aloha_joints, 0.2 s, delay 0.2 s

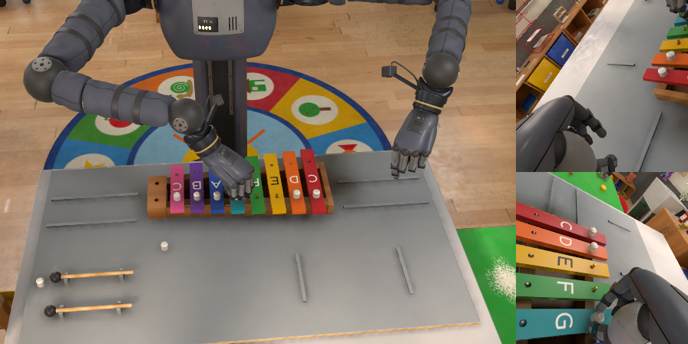R joints 81 29 -90 101 73 -51 15, 515 22 76, -1 0 -100, 48 87 0, 4, tips 15 34 125, 16 62 125, 6 44 74, -10 40 66, -21 40 59. L joints 107 79 -110 102 101 -50 -14, 521 375 140, 0 0 -100, -84 55 0, 14, tips 15 -27 124, 15 -68 126, 6 -43 74, -10 -40 66, -22 -39 59. Torso joints 634. Camera 1476 -10 1104, -70 6 -71, 7 100 1
[1.872, 1.379, -1.922, 1.786, 1.759, -0.875, -0.244, 0.15, 0.015, -0.027, 0.124, 0.015, -0.068, 0.126, 0.006, -0.043, 0.074, -0.010, -0.040, 0.066, -0.022, -0.039, 0.059, 1.415, 0.500, -1.578, 1.758, 1.273, -0.887, 0.256, 0.04, 0.015, 0.034, 0.125, 0.016, 0.062, 0.125, 0.006, 0.044, 0.074, -0.010, 0.040, 0.066, -0.021, 0.040, 0.059, 0.634]

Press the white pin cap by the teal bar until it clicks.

[1.871, 1.380, -1.922, 1.786, 1.760, -0.875, -0.245, 0.15, 0.015, -0.027, 0.124, 0.015, -0.068, 0.126, 0.006, -0.043, 0.074, -0.010, -0.040, 0.066, -0.021, -0.039, 0.059, 1.418, 0.499, -1.576, 1.759, 1.276, -0.890, 0.256, 0.00, 0.015, 0.039, 0.123, 0.016, 0.059, 0.125, 0.006, 0.044, 0.071, -0.010, 0.041, 0.063, -0.021, 0.040, 0.058, 0.634]
